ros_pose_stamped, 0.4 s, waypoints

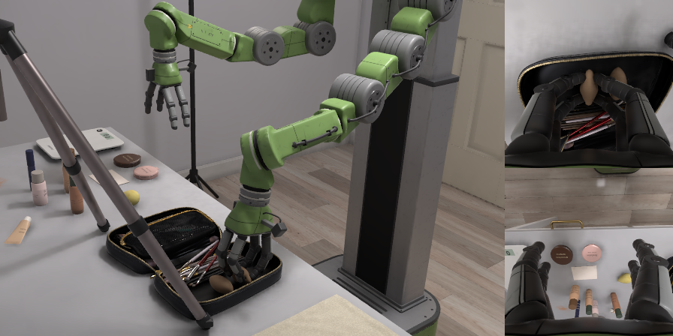R 547 -249 906, 0 0 -100, 0 100 0, 126, tips 18 -74 147, 18 74 147, -18 74 147, -18 -74 147. L 699 322 774, 20 4 -98, 98 5 20, 9, tips 18 13 145, 18 -12 146, -18 -13 145, -18 13 146. Camera 1298 1158 1450, -55 -74 -40, -81 59 2
right_pose: {position: {x: 0.5466, y: -0.2485, z: 0.9063}, orientation: {x: 0.000, y: -1.000, z: 0.000, w: 0.001}}
right_gripper: {position: 0.1261}
right_thumb: {thumb_x: 0.0184, thumb_y: -0.0738, thumb_z: 0.1467}
right_index: {index_x: 0.0184, index_y: 0.0736, index_z: 0.1467}
right_middle: {middle_x: -0.0184, middle_y: 0.0736, middle_z: 0.1467}
right_ring: {ring_x: -0.0184, ring_y: -0.0737, ring_z: 0.1467}
left_pose: {position: {x: 0.6987, y: 0.3220, z: 0.7736}, orientation: {x: 0.683, y: 0.723, z: 0.084, w: 0.060}}
left_gripper: {position: 0.0094}
left_thumb: {thumb_x: 0.0184, thumb_y: 0.0130, thumb_z: 0.1455}
left_index: {index_x: 0.0184, index_y: -0.0124, index_z: 0.1456}
left_middle: {middle_x: -0.0184, middle_y: -0.0127, middle_z: 0.1455}
left_ring: {ring_x: -0.0184, ring_y: 0.0129, ring_z: 0.1460}

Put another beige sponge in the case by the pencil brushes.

right_pose: {position: {x: 0.5467, y: -0.2485, z: 0.9062}, orientation: {x: 0.000, y: -1.000, z: 0.000, w: 0.001}}
left_pose: {position: {x: 0.6987, y: 0.3218, z: 0.7955}, orientation: {x: 0.683, y: 0.723, z: 0.084, w: 0.060}}
left_gripper: {position: 0.0737}
left_thumb: {thumb_x: 0.0184, thumb_y: 0.0456, thumb_z: 0.1467}
left_index: {index_x: 0.0184, index_y: -0.0454, index_z: 0.1467}
left_middle: {middle_x: -0.0184, middle_y: -0.0458, middle_z: 0.1466}
left_ring: {ring_x: -0.0184, ring_y: 0.0460, ring_z: 0.1465}
